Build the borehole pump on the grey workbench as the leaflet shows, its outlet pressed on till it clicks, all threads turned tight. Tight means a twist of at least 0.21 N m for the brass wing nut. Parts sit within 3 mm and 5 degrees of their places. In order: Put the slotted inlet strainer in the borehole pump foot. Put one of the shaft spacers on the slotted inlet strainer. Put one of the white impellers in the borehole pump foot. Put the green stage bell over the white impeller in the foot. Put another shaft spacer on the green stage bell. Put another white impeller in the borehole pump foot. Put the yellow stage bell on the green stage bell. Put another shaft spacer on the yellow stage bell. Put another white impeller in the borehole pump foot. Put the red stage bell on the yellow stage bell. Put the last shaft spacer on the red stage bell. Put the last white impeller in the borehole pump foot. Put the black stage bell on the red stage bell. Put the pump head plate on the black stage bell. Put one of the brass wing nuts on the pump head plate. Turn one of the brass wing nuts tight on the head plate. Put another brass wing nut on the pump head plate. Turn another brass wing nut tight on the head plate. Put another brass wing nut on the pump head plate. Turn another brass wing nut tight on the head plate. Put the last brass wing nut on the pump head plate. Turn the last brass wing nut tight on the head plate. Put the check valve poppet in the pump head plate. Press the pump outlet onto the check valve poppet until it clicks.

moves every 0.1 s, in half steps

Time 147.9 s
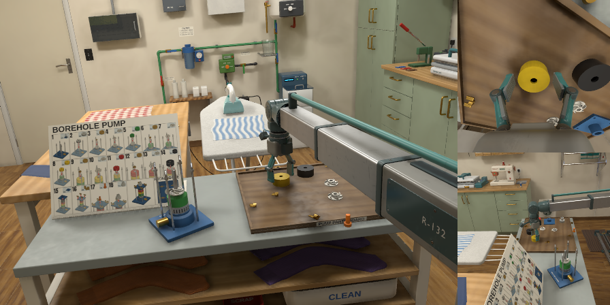C520 R534634556500600500584500554071e539577531

hold
R500500500500500500482
hold
hold
hold
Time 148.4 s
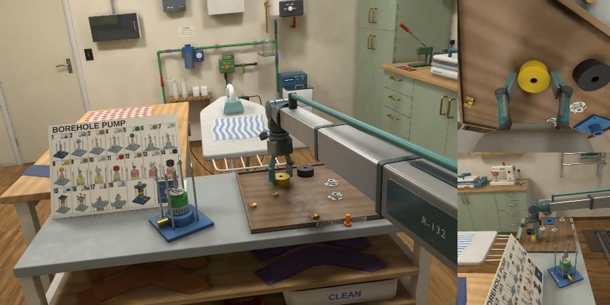C520 R534634556500600500584500554057e539577531

hold
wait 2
R500500500500500500495
hold
hold
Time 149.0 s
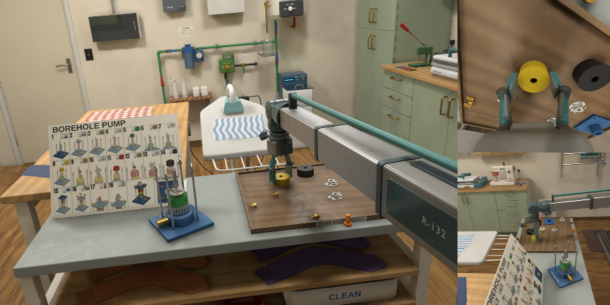C520 R534634556500600500584500554057e539577531

hold
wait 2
R500488500
R500472500
R496442497
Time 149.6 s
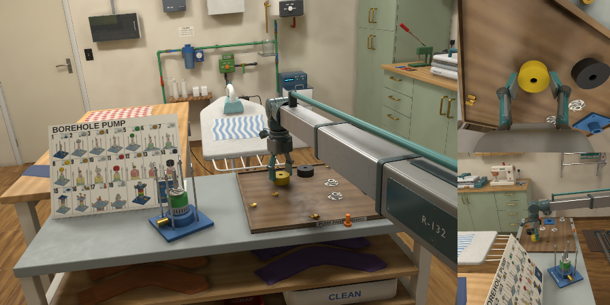C520 R534632556500600500584500554057e539575531

R489416492
R470398479
R450394465
R427406450
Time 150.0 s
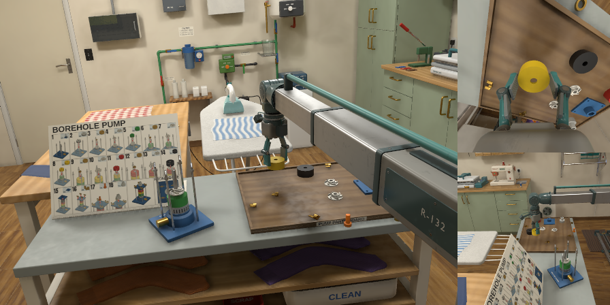C520 R528616552500600500584500554057e536562529

R411420438
R400432432
R398436431
R398438431
